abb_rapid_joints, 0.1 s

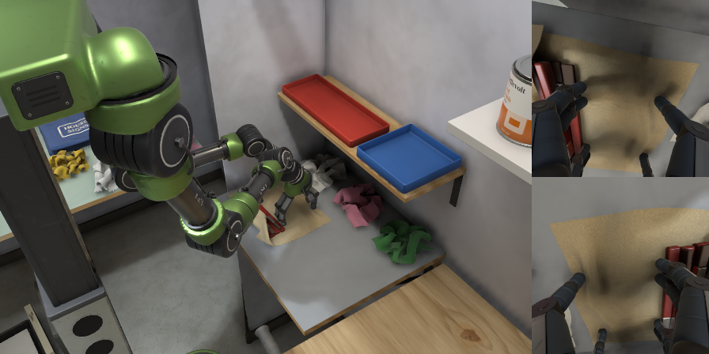R joints -36 16 70 -26 -56 -135, 530 65 918, -3 1 -100, -100 -1 3, 98, tips 0 -59 145, 12 56 147, -12 56 147. L joints -5 0 90 -7 -52 -169, 520 195 917, -3 0 -100, 100 6 -3, 94, tips 0 57 145, 12 -54 147, -12 -54 147. Torso joints 816. Base. Camera -50 -884 1997, 35 68 -64, 86 -50 -7
T_ROB_R: MoveAbsJ [-36.4,16.0,69.5,-25.8,-55.8,-134.8], vmax, fine, tool0;
T_ROB_R: g_MoveTo 97.9;
T_ROB_R: Set_thumb [0.0,-58.8,145.4];
T_ROB_R: Set_index [11.5,55.9,147.0];
T_ROB_R: Set_middle [-11.5,56.4,146.9];
T_ROB_L: MoveAbsJ [-4.8,-0.4,90.2,-6.9,-52.1,-169.4], vmax, fine, tool0;
T_ROB_L: g_MoveTo 94.2;
T_ROB_L: Set_thumb [0.0,57.2,145.2];
T_ROB_L: Set_index [11.5,-54.0,146.6];
T_ROB_L: Set_middle [-11.5,-54.1,146.8];
Set_torso [816.0];
Set_base [0.0,0.0,0.0];

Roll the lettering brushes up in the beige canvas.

T_ROB_R: MoveAbsJ [-36.7,15.5,70.1,-25.8,-56.2,-134.7], vmax, fine, tool0;
T_ROB_R: g_MoveTo 96.4;
T_ROB_R: Set_thumb [0.0,-56.7,146.2];
T_ROB_R: Set_index [11.5,56.6,146.9];
T_ROB_R: Set_middle [-11.5,56.3,146.8];
T_ROB_L: MoveAbsJ [-4.9,-0.9,90.5,-6.9,-52.4,-169.3], vmax, fine, tool0;
T_ROB_L: g_MoveTo 91.5;
T_ROB_L: Set_thumb [0.0,54.5,145.3];
T_ROB_L: Set_index [11.5,-54.4,146.6];
T_ROB_L: Set_middle [-11.5,-54.2,147.2];
Set_base [0.1,-0.1,0.0];
